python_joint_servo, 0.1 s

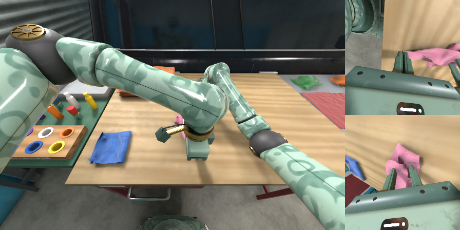R joints 65 12 -32 75 117 -137 -109, 569 -79 837, -18 44 -88, 33 -82 -47, 33. L joints 116 1 -100 111 126 -92 45, 354 -58 894, 0 0 -100, 100 0 0, 3. Torso joints 220. Base. Head 0 49. Camera 198 0 1250, 66 0 -75, 0 -100 0
right.servo_j([1.133, 0.206, -0.566, 1.306, 2.038, -2.399, -1.904])
right.gripper.move(0.033)
left.servo_j([2.032, 0.020, -1.737, 1.929, 2.207, -1.603, 0.779])
left.gripper.move(0.003)
torso.move(0.220)
base.move(0.000, 0.000, 0.000)
head.move(0.000, 0.850)

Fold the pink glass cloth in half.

right.servo_j([1.120, 0.202, -0.562, 1.306, 2.017, -2.392, -1.916])
left.gripper.move(0.005)
head.move(0.000, 0.848)
